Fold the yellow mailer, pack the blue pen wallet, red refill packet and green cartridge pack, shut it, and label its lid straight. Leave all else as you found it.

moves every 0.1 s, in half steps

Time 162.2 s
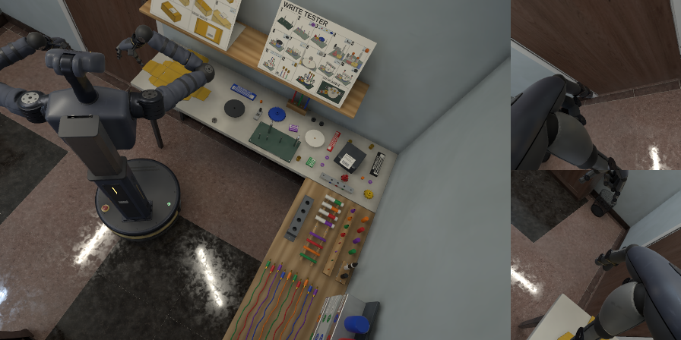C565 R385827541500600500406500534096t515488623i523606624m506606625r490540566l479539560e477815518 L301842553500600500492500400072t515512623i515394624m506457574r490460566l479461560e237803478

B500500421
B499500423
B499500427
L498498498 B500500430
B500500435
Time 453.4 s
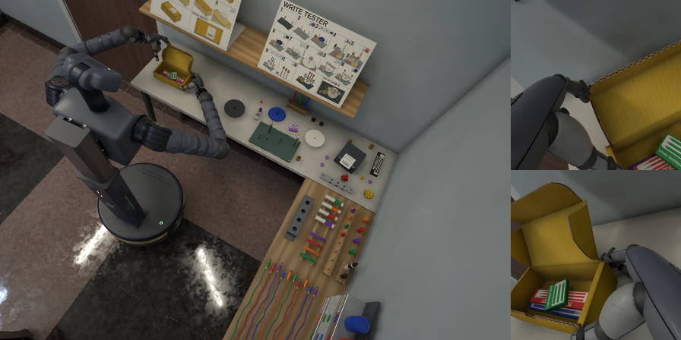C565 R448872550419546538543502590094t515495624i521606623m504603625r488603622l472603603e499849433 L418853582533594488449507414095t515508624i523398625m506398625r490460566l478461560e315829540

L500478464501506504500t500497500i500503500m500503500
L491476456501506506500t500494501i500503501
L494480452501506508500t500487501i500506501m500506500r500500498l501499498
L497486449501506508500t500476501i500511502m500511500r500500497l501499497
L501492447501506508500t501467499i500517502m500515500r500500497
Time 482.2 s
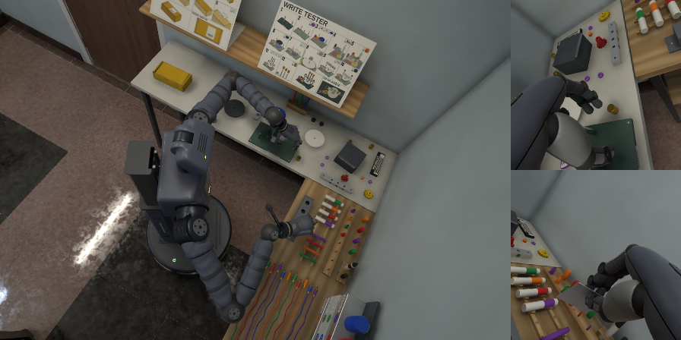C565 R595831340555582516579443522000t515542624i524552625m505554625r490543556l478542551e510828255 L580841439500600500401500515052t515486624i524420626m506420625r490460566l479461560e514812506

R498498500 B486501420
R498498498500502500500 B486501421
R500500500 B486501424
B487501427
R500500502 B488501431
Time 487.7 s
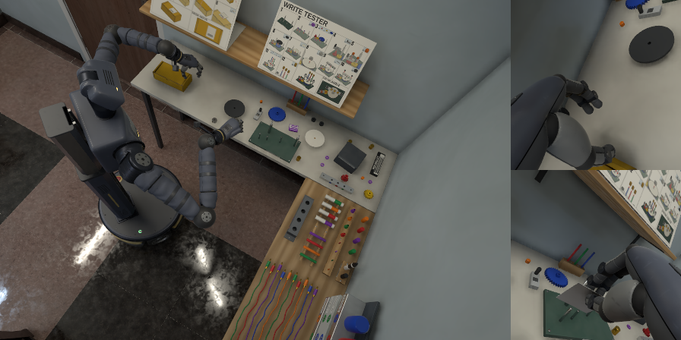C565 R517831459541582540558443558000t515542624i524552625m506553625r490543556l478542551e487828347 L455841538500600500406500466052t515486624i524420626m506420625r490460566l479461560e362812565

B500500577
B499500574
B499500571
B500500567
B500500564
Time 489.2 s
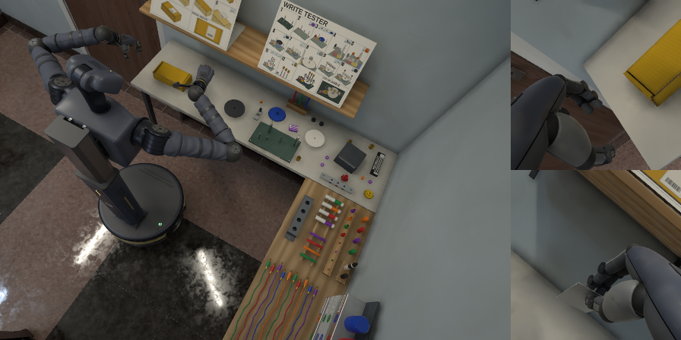C565 R476831530513582556517443580000t515542624i524552625m506553625r490543556l478542551e512828420 L382841563500600500440500420052t515486624i524420626m506420625r490460566l479461560e288812534

R502500498
hold
hold
hold
R480510509504502499500 L512506502502512500500t500491500i500508500m500508500
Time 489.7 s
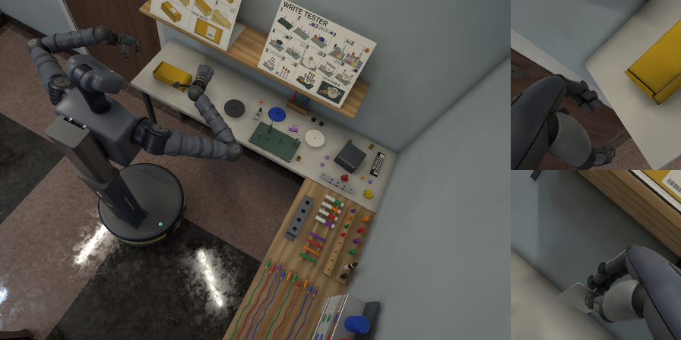C565 R476831530512582556517443580000t515542624i524553625m506553625r490543556l478542551e512828420 L381841563500600500440500420052t515486624i524420626m506420625r490460566l479461560e288812534

R460522518511506496500 L523512506502526500500t500495500i500502500m500501500
R440534528517510493500 L531518509502532498500t501484498i499507499m500506499r500500498l500500498
R425540536522514492500 L533520510504536499500t500496500i500506500m500505500r499500500l501500500
R417544537524514492500e425588569 L533520508504538499500t500497500i500505500m500504500
R415544536524514492500e421580562 L533518508504536499500i501504501m500504501r500500501l500500501
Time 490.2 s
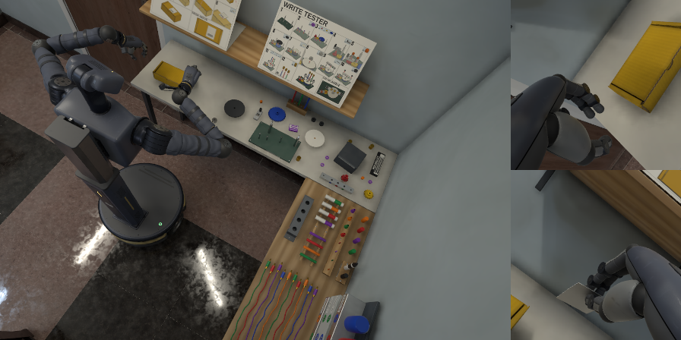C565 R459840538523571567520430568000t515542624i524553625m506553625r490543556l478542551e499848435 L390846565501600503419502442032t515475624i523429625m506428625r490460566l479461559e292815536

R417542537524514492500e411574556 L533518508504536499500t500493498i500504499m500503499r500500499
R416542539524514492500e406566549 L535518508504538499500t501480494i499510497m500509497r500500497l500500498
R416544539524514492500e407554545 L533518510504538499500t500501501i500500499m500501500r500500501l501500500
R419542535524514492500e410544542 L533520510502536498500i500497501r500500501
R432534529519510493500e426530532 L533520508502536498500l500500501
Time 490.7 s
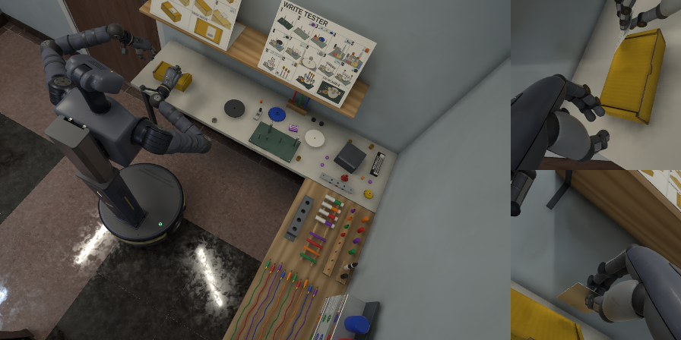C565 R439851548536555576523416550000t515542624i524553625m506553625r490543556l478542551e474864448 L398850567503600506404504471019t516467623i523434624m506433624r490460565l479461559e299819539

R452524520513506494500e447516524 L535518508504538499500
R476512510507504497500 L535518508504538499500
R495504503 L535518508504536499500
L533518508504536499500
L533518510506538501500
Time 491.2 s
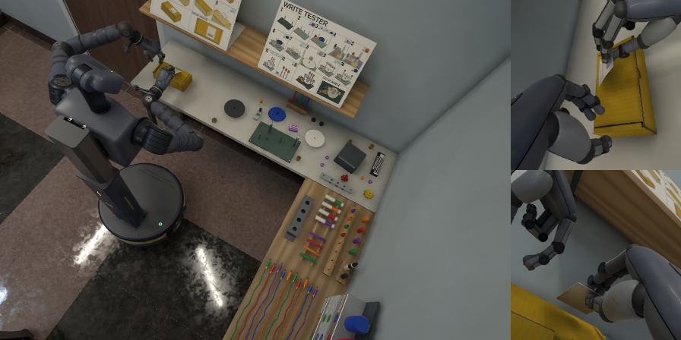C565 R430855552541547578522412542000t515542624i524553625m506553625r490543556l478542551e466867452 L409856570506600507401506509028t515475625i523431625m506431625r490460566l478461559e310823542

L533518510506538499500
L533518508504536499500
L531516507504532501500
L527514507504528501500
L515508505502518498500
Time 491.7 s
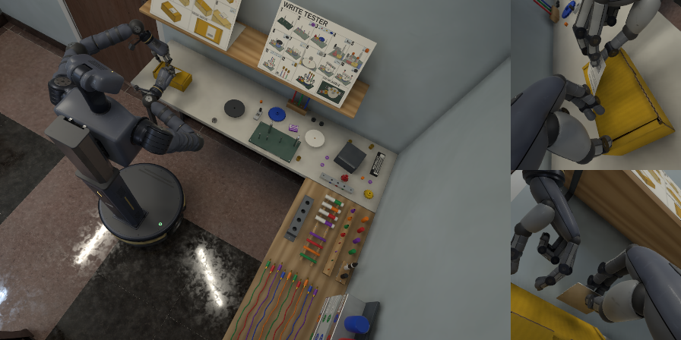C565 R430855552541547578522412542000t515542624i524553625m506553625r490543556l478542551e467867451 L417861572509599509409504541028t515475625i523431625m506431625r490460566l478461559e324825545

hold
hold
hold
hold
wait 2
L498502500
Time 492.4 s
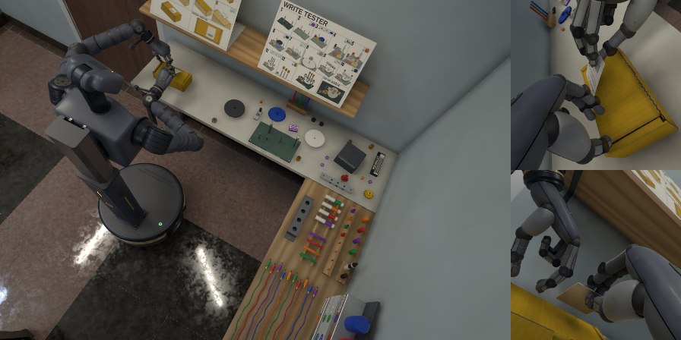C565 R430855552541547578522412542000t515542624i524553625m506553625r490543556l478542551e467867451 L418861572510599509410505543028t515475625i523431625m506431625r490460566l478461559e325825545

hold
L500500500
hold
hold
R502512500500498500500
R506526501500496500500
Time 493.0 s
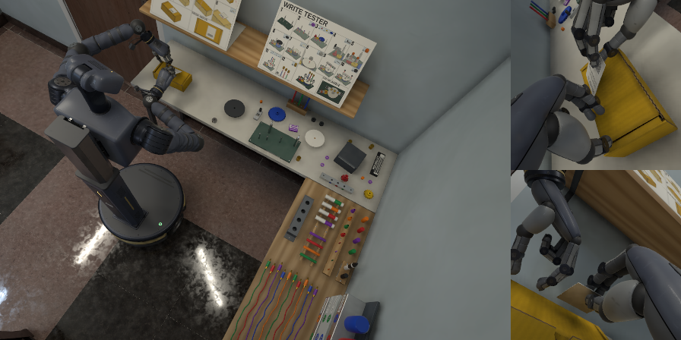C565 R430856552540547578522412542000t515542624i524553625m506553625r490543556l478542551e467867451 L418861572510599509410505543028t515475625i523431625m506431625r490460566l478461559e324825545

R506528501
R504522503
R502518502
R500516502
R500510500
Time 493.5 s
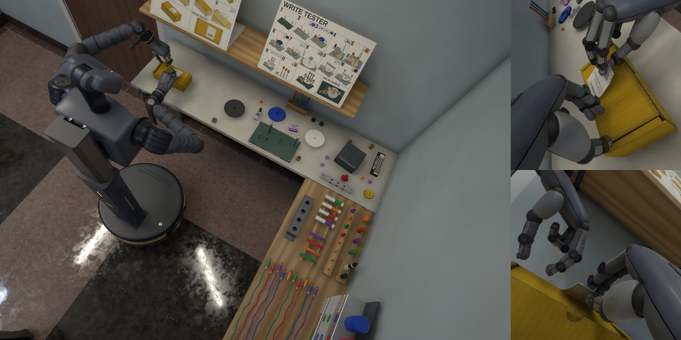C565 R431862552540547579521412542000t515542624i524553625m506553625r490543556l478542551e467868449 L418861572510599509410505543028t515475625i523431625m506431625r490460566l478461559e325825545

hold
hold
Rt502510496i499495498m499494497
hold
hold
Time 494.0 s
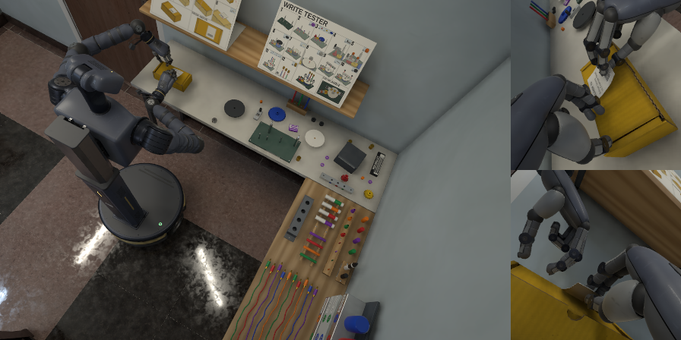C565 R431862552539547579521412542000t515542624i524553625m506553625r490543556l478542551e467868449 L418861572510599509410505543028t515475625i523431625m506431625r490460566l478461559e325825545

R498498502
hold
R500500500
hold
L502500498
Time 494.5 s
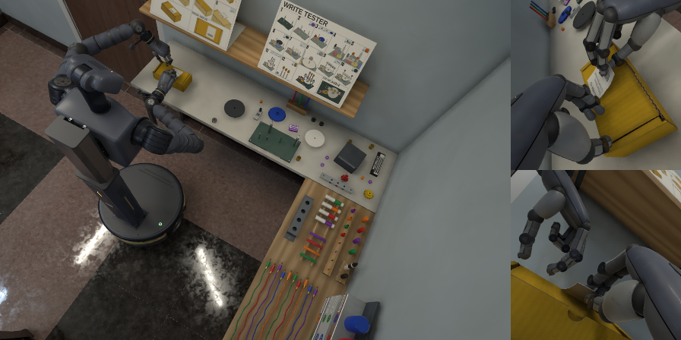C565 R431862552540547579521412542000t515542624i524553625m506553625r490543556l478542551e467868449 L418861572510599509410505543028t515475625i523431625m506431625r490460566l478461559e325825545

L518500491
L536500482500498502500
L547500475498498502500
L554500471e536494504
L554500471498498502500e538494502
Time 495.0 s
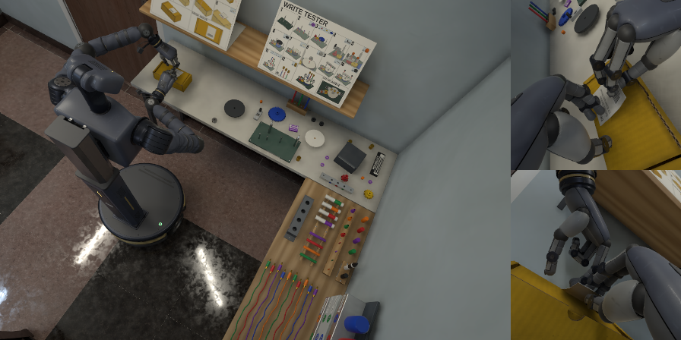C565 R431862552540547579521412542000t515542624i524553625m506553625r490543556l478542551e467868449 L429862567509599507409505542028t515475625i523431625m506431625r490460566l478461559e331825545

L551500472
L538508478
L523514486
L509520493
L502522498
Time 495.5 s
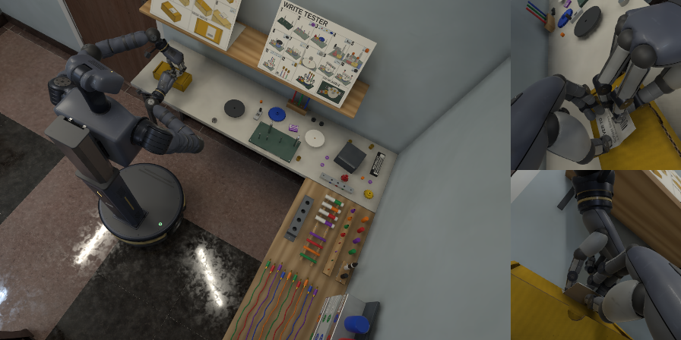C565 R431862552540547579521412542000t515542624i524553625m506553625r490543556l478542551e467868449 L436864562508599507409505541028t516474625i523431625m506431625r490460566l478461559e339826545

L500528500t499501500
L500536502
L500538502
hold
hold
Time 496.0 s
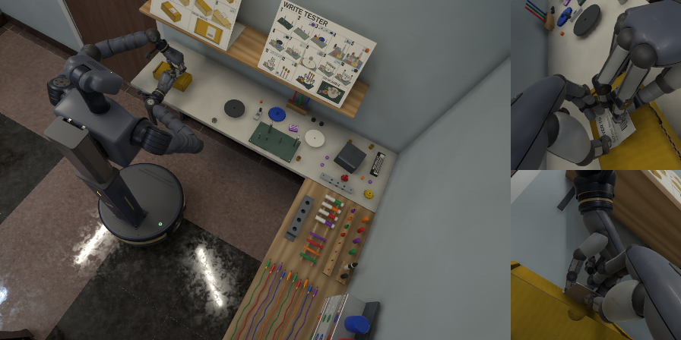C565 R431862552540547579521412542000t515542624i524553625m506553625r490543556l478542551e467868449 L436864562508599508409504541028t515475624i523431625m506431625r490460566l478461559e339826545

Rt500505498i499497499m500497498 L500536502498500502500
R499498504t500499500i500499500m500499500 L500536502500500502500t499502501
Rt500499500i500502500m500502500 L500536502498500502500
R499500504t500498500i500503500m500503500
R499502506500500500500t500497500i500505500m500505500 Li501499500
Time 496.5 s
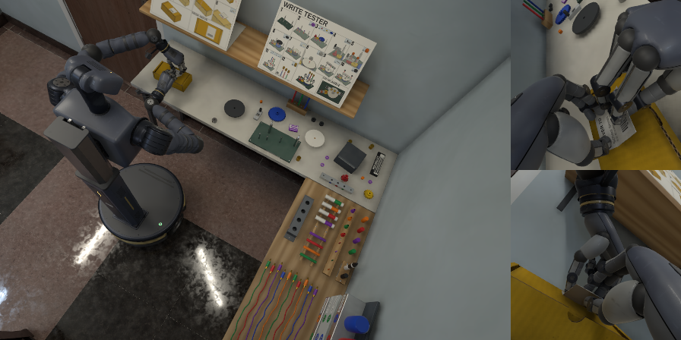C565 R431862552540547579521412542002t515538624i524555625m506555624r490543556l478542551e467868449 L437864562506599509409502541029t515475624i523432625m506431625r490460566l478461559e340826545

Rt501495499i500507500m500506500r500499502l500499501
R496502497t501494500m500505501r500497503l501497503 L497536504t500501501i501498501
R492502488t502494500r500498506l500499504 Lt500498500i500500501m500501500
R487502480m500502501r500499504l500499503 Lt501494499i499502500m500503499r500500498l501500498
R481500470i500501500l501499506e500506490 Lt501490498i499504499m500505499r500500497
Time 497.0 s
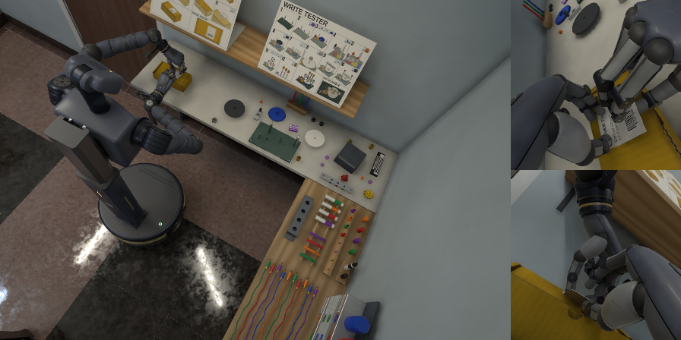C565 R430862550540547579521412542015t516531624i524561625m506561626r490540562l478540555e466868448 L437864562506600508409502541024t517472623i524434625m506433624r490460565l479461558e340826545

R478490464r500500502 Lt499493499i499503499m500503499r500500497l501500497
R479480458498498502500t499494500i500504501m500504500r500500502 Lt498498500i500500501m500501500r500500497
R495466448491498505500t499486499i500513501m500513500r500500502 Lt497505502i500495501m500498500r500500497l500500498
R522458443481498507500t499478498i500518500m500518500r500500502 Lt497510503i501493502m500496501l500500498
R559464453467496513500t500479498r500500502e556482471 Lt497511503r500499500l500499500
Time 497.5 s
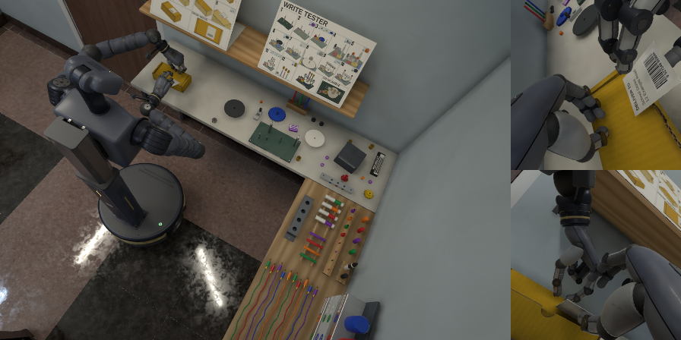C565 R430854536536556574524417551048t515513623i524576626m506576626r490540565l479539559e469870443 L437865562507599507409504541012t518463621i523438623m506434624r490460561l479461555e340827544

R586472462459494517500t500485498r500500502e573468474 Lr500499502l500500502
R595474465457494517500t500493499e577460475 Lr500500503
R595476465457494517500t500499500e577450477
R595478465455494517500t500504501e577442477
R595478465454494519500t500506501e575436474 Lr500500501l501500501
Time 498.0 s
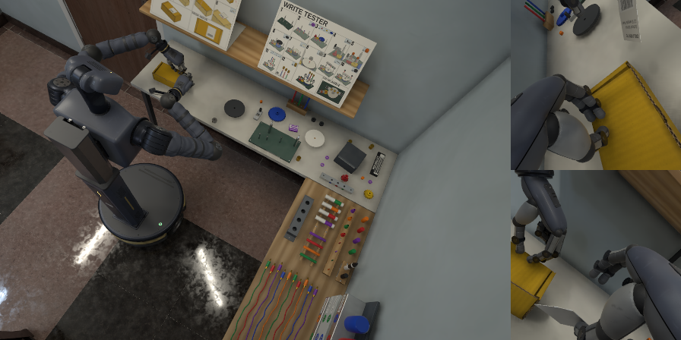C565 R455848524521586546531449580060t515506623i524580625m506580626r490540566l479539559e490857436 L437865562507599508409504541013t518463621i523438623m506434624r490460564l478461557e339827545

R593478467454494519500t500506501e569434473
R593480467454492519500t500505501e562430470
R593480467454492519500t500504501
R591480469457494517500t500503500
R573484476465496514500t500503500
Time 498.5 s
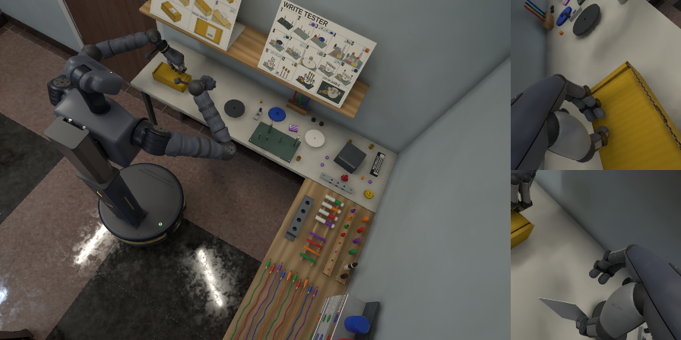C565 R479842513504599509531490595053t515512624i524580625m506580626r490540566l479539559e506839428 L437865562507599508409504541013t518463621i523438623m506434624r490460564l479461558e339827545

R554490483474496512500
R530496493
R510500502495500503500
hold
R501504506498500500500t499500501
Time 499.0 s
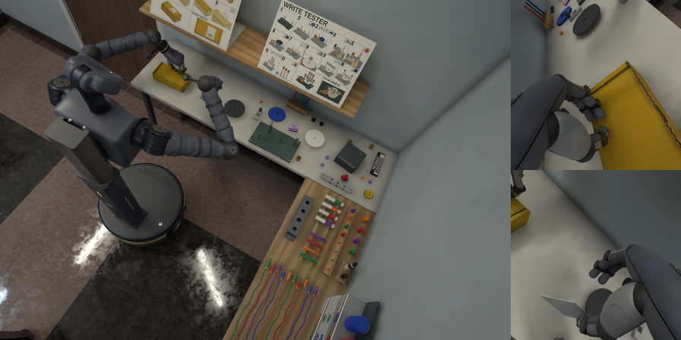C565 R484840510500600500529500596051t515514624i524580625m506580626r490540566l479539559e508835426 L437865562507599508409504541013t518463621i523438623m506433624r490460564l479461558e339827545

hold
hold
hold
Rt500499500
hold
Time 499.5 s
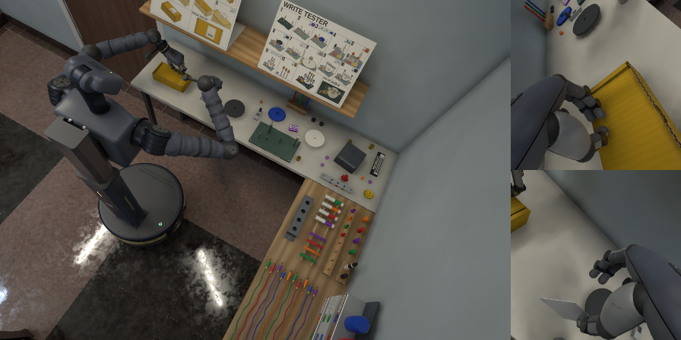C565 R484840510500600500529500596052t515513625i524580625m506580626r490540566l479539559e508835426 L437865562507599508409504541013t518463621i523438623m506433624r490460564l479461558e339827545

hold
hold
Rt501500499
hold
hold
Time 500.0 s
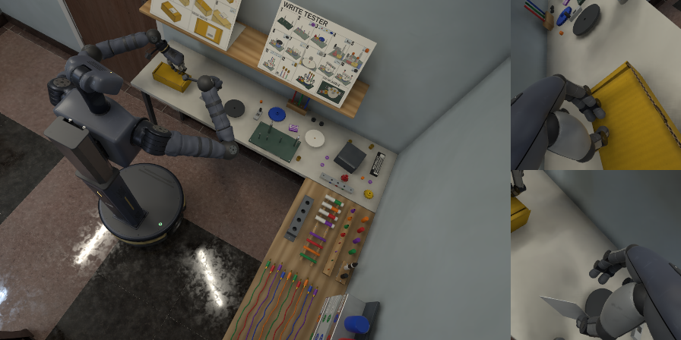C565 R484840510500600500529500596052t515513624i524580625m506580626r490540566l479539559e508835426 L437865562507599508409504541013t518463621i523438623m506433624r490460564l479461558e339827545

Rt500499500
hold
R501504506500500500500i500497500m500497499 L497530506
R485504516507502495500t500501500i500489500m500489499 L495510505
R464506530515506486500t500501500i500488500m500488500 L488484508
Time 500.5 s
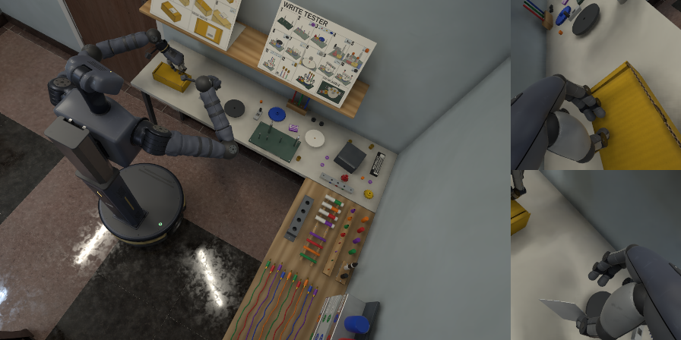C565 R482841512503600504531495595046t515513624i524573625m506573625r490540566l479539559e508836427 L436864562506600507409502541020t516468623i524435624m506432625r490460564l479461558e339826545

R448508542520510479500i500488500m500489500 L456478519r500500501l500500501
R437506546524510478500t500502500i500498500m500499500 L416482530498500498500t499504501i500498501r500500502l500500502e429492502
R429504547526510476500t500506500i499501500r500500499l500500499 L406494529496500497500e423494499
R431506547527512474500t500511499i499500499m500500499r500500497l500500498 L425498524
R437510548529512474500t501514498i499496498m500497498l501500497 L459502515
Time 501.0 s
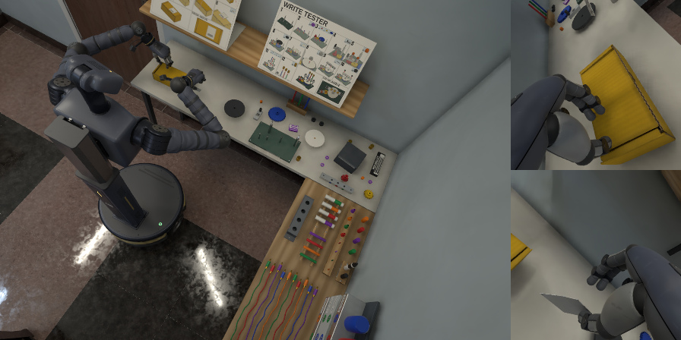C565 R465843526527593525536466587032t515521624i523567625m506568624r490540564l479539558e499843444 L417861569507600506409504541029t515476624i524431626m506432625r490460566l479461560e324825545

R437510548528512476500r500500497
R435510548526512476500t501510498i500494499m500494499r500500497l501501497
R435510548527512474500i500495500m500494500r500500497e445512562 L500500500498500500500
R433514549527512474500t500505500i500495500m500495500r500500497l500500498e441510559 L498500500
R429518551524512476500t500504500i500496500m500496500r500500497l500500498e429512559 L498500500
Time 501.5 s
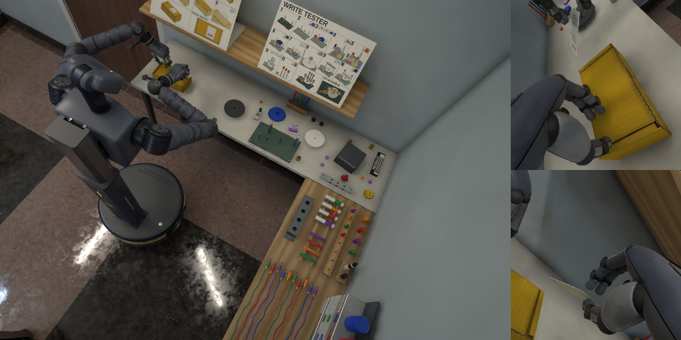C565 R448845540551575542533438571011t516534622i523559624m506561623r490540560l479539554e483848461 L417861569507600505409505541029t515476624i524431626m506432625r490460566l479461560e323825545

R425528548522516475500t500504500i500496500m500496500l500500498e415516559
R423538548520518475500t500505499i500496499m500495499r500501498l500501498e397532545
R432538541518518479500t500505499i499495499m500495499e393544522 L502500500
R446532531513514482500t500504499m500496499r499501499l500501499e409536509
R469520517508508489500i500497500m500497500r499501499l500501499
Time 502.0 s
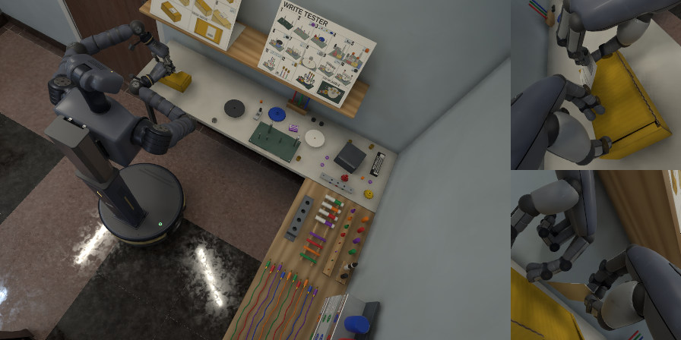C565 R431853551570556543529422555000t517540621i522553623m506554622r490541557l479541552e457856471 L417861569507600505409505541029t515476624i524431626m506432625r490460566l479461560e323825545

Rt499493503i501508502m500507503r500499506l500499506
Rt498492504i502510503
Rt498491504i501508502m500507502
Rt499493502r500500502
Ri500499500r500500502l500500502
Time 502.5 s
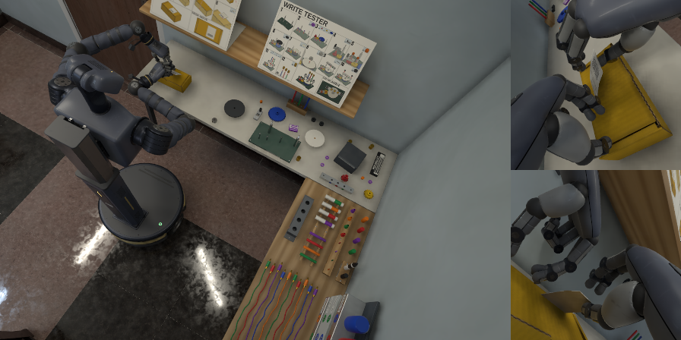C565 R430854551571556543529421555017t515530625i524562626m506562625r490540563l479540558e455857471 L417861569507600505409505541029t515476624i524431626m506432625r490460566l479461560e323825545

Rt500498500i500499500r500500502
Rt500501500r500500502
hold
Rt500502500
Rt500502499
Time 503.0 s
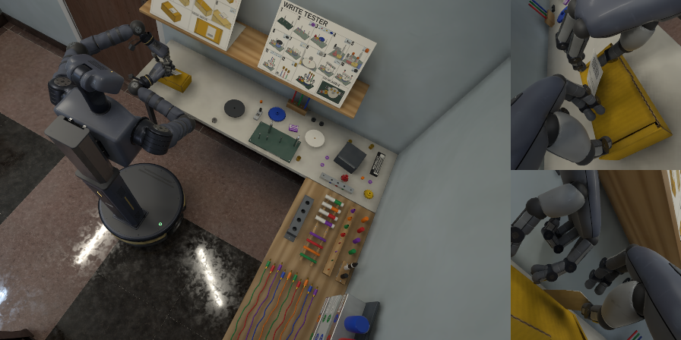C565 R430854552571556543529421555017t515529625i524561626m506562625r490540566l478540559e455857471 L417861569507600505409505541029t515476624i524431626m506432625r490460566l479461560e323825545

Rt500502499
Rt500502499
hold
Rt500501500
Rt500501500
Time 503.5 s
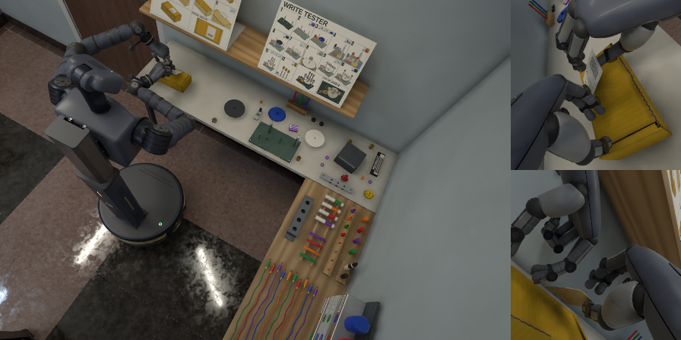C565 R430854552571556543529421555015t515532624i524561626m506562625r490540566l478540559e455857471 L417861569507600505409505541029t515476624i524431626m506432625r490460566l479461560e323825545

hold
hold
R502508502e495508493
R503520505e492514488
R502526502e492516486
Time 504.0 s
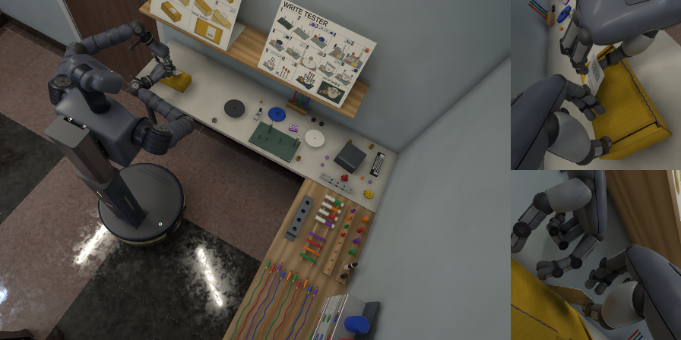C565 R431857552571556543529421555014t515532624i524561626m506562625r490540566l478540559e454858470 L417861569507600505409505541029t515476624i524431626m506432625r490460566l479461560e323825545

R500522498e491516484
R499520494e492514486
R497518493
R497512495
Rt500499500
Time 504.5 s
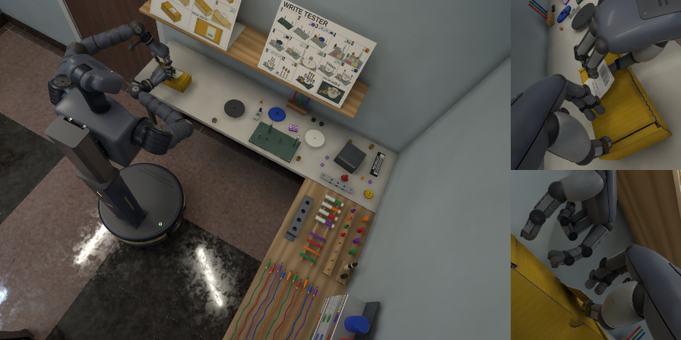C565 R430861551571556543529421555014t515532624i524561626m506562625r490540566l478540559e453861467 L417861569507600505409505541029t515476624i524431626m506432625r490460566l479461560e323825545

R500500500
hold
hold
L520500491502500502500
L541500483501500504500
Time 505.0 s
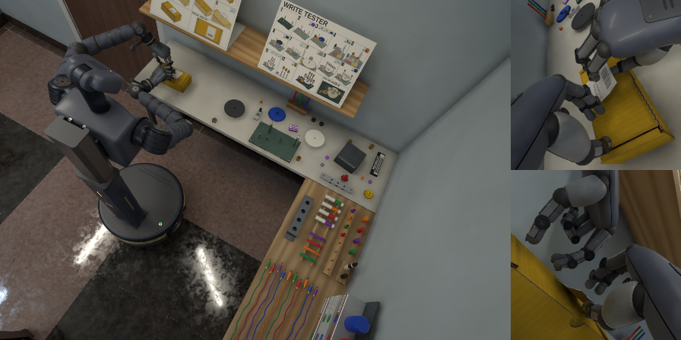C565 R430861551571556543529421555015t515532624i524561626m506562625r490540566l478540559e453861467 L420861568506600505409504541029t515476624i524431626m506432625r490460566l479461560e324825545

L557500477501502506500
L561500476501502506500
Rt501501500 L555500473
L545504471500500502500
L530508477
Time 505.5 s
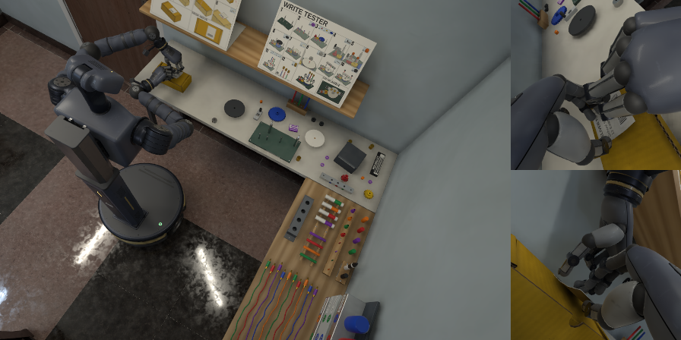C565 R430861551571556543529421555014t515532624i524561626m506562625r490540566l478540559e453861467 L434862561502600505409500542029t515476624i524431626m506432625r490460566l479461560e338824545

L519514483
L508520489
L501522494
L498528498i500499500
Rt498501499 L498536500
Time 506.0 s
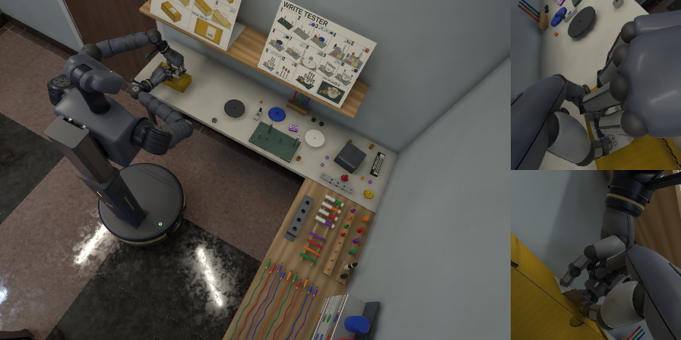C565 R430861551571556543529421555017t518530625i524561626m506562625r490540566l478540559e453861467 L436864559504600506409501541030t514477625i523433625m506432625r490460566l479461560e340826545

Rt496503499 L496536499
Lt501497500
Rt496504499 Lt502496500i501497501
Rt496504498
Rt496505498 Lt502496500
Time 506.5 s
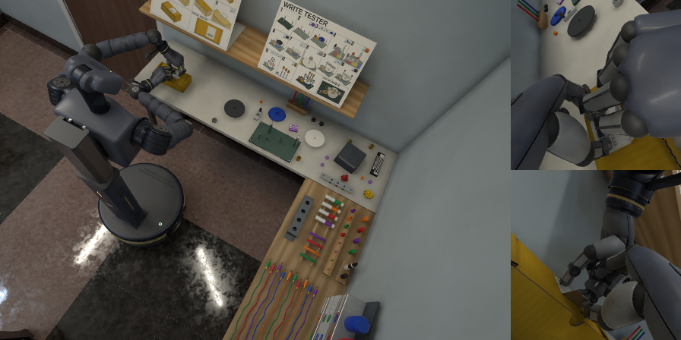C565 R430861551571556543529421554017t516530625i524561626m506562625r490540566l478540559e453861467 L436864559503600506409500541030t514477624i523432625m506432625r490460566l479461560e340826545

R500498500 Li501497501
R497498493 Lt502495500
R494498489t496505499
R492498485 Lt502495500
R491496484e490512488
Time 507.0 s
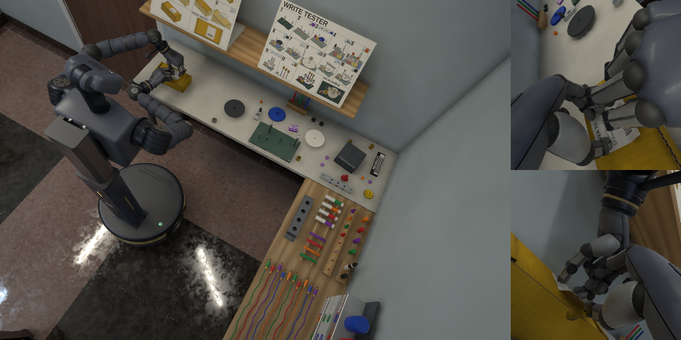C565 R429861548571556544529421554012t512534624i524561626m506562625r490540566l478540559e453862466 L436864559503600506409500541030t514476625i524432625m506432625r490460566l479461560e340826545

R495500491t501500500 Lt502494500i501497501
Rt503498501 L498536500
Rt503497501 Lt503494499
hold
Lt503494499
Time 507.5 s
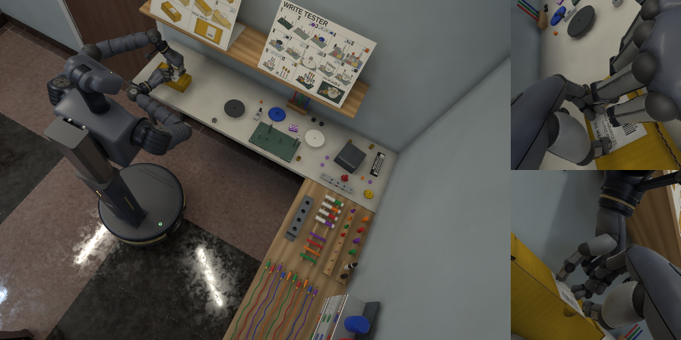C565 R428861547571556544529421554014t515532624i524561626m506562625r490540566l478540559e452864465 L436864559503600506409500541030t514476624i524431625m506432625r490460566l479461560e340826545

hold
R503504505
R505506507 Lt504493499i500497500
hold
hold
Li500498501
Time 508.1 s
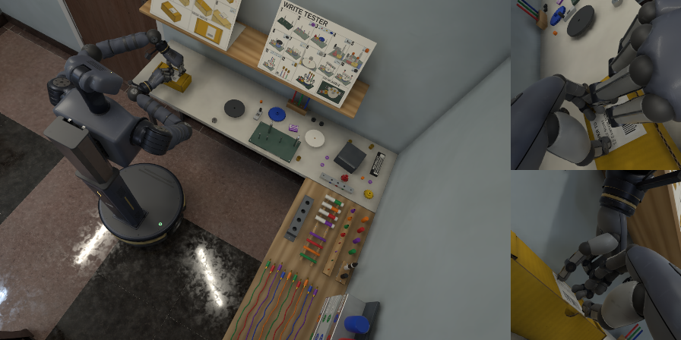C565 R429861547571556543529421554015t515532625i524561626m506562625r490540566l478540559e452864465 L435864559503600507409500541030t514476624i524430625m506432625r490460566l479461560e340826545

hold
R502502502 L500532498t502495499i500499500m500501500
R496494489 L500516500500500502500t502492499i499502500m500503500r500500498l500500498
R491484470498500502500t500497500i500503500m500503500e494514485 L500498500502500500500t502489498i499503499m500504499r500500497e495490503
R506474454493496507500t500489500i500511500m500511500e500528462 L504494511t501491498i500504500r500500497l501500497
R529468448485492516500t500482500i500518500m500518500e521526451 L508498524t499506501i501499501m500497501r500500502l500500501
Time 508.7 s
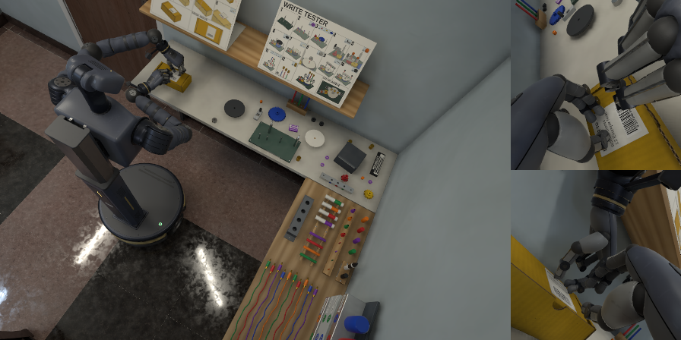C565 R428858542569559543530423557022t515528625i524565626m506566625r490540566l478540559e452867461 L436864560502600507409499542017t516466622i523433624m506435624r490460564l479461558e340825545

R561468450478490523500 L507510517t499509502r500500502
R585472456473486528500 L503520507
R592476459473484530500 L496508501
R592476461473484530500e569490463 L488494502i499497501m500499500
R592476463471486530500e566484471 L474494498t500503501i500497501
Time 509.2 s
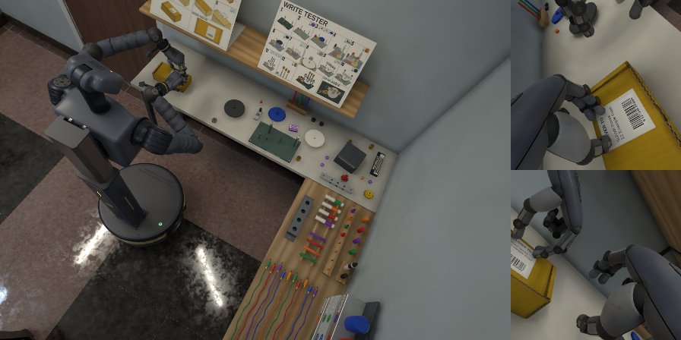C565 R449851529545583533538449577052t515513625i524580626m506580625r490540566l478540559e468868448 L436864562503600507409500542028t515475624i524432626m506431626r490460566l478461559e340824545

R590472460471486530500e559480474 L461500493t500501500i500499500
R590472458473484530500e563472474 L469514493
R592474461473484530500e565468475 L488522498
R594478461470486531500e559466477 L503508496i500501500
R590480462473486530500e567454473 L504492490
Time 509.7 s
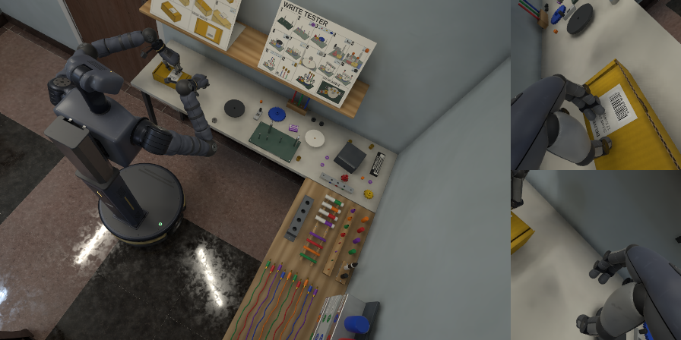C565 R473844517515598513535483592052t515513625i524580626m506580625r490540566l478540559e485860441 L431864561504600507409500541030t515476624i523432625m506431625r490460566l478461559e334825545

R572482470478486525500e568450469 L512492478t500499500
R553484476483490519500e553454473 L520500467
R529490485490496510500e529472483 L515514472
R509498495 L504524490
L494506501i500499500
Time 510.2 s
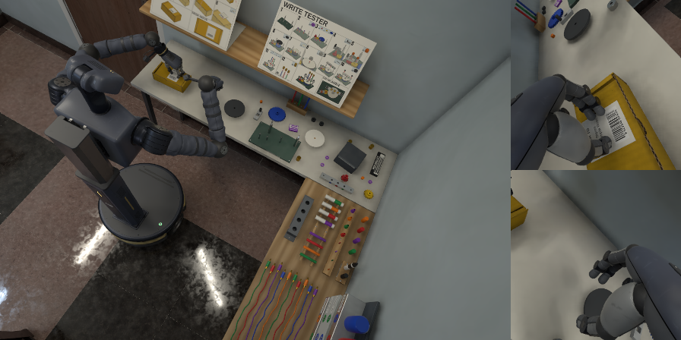C565 R485841510500600500530500595052t515513625i524580626m506580625r490540566l478540559e496851436 L434864555503600508409500541029t515475624i523433625m506431625r490460566l478461559e336826545

L488492502
L474490500i501499500
L462498496
L470514495
L488522500
